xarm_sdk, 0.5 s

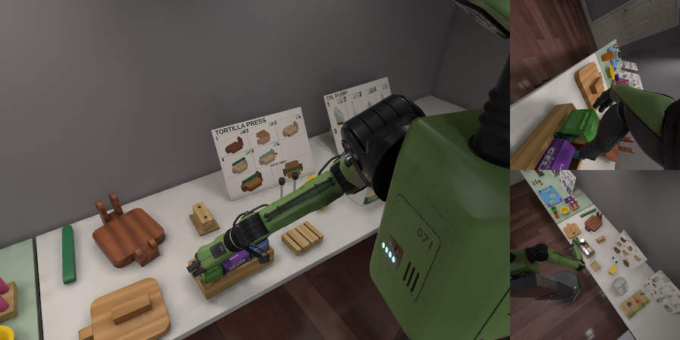R 367 -439 863, 18 -54 -82, 94 34 -1, 78, tips 15 0 125, 24 94 126, 6 93 126, -10 41 66. Base. Camera 352 220 1668, -16 -79 -59, -97 22 -3
arm.set_servo_cartesian([366.5, -439.3, 863.0, -179.2, 34.7, 110.3])
arm.set_gripper_position(694)
arm.move_thumb(15.2, 0.2, 124.6)
arm.move_index(23.6, 93.7, 125.6)
arm.move_middle(6.3, 93.4, 125.7)
arm.move_ring(-10.1, 40.5, 65.9)
base.move(0.0, 0.0, 0.0)

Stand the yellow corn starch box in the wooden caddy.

arm.set_servo_cartesian([414.7, -488.2, 920.9, -184.9, 34.0, 94.1])
arm.set_gripper_position(709)
arm.move_thumb(15.2, -0.9, 124.6)
arm.move_index(23.5, 94.4, 125.5)
arm.move_middle(6.2, 94.2, 125.7)
arm.move_ring(-10.1, 40.9, 65.4)
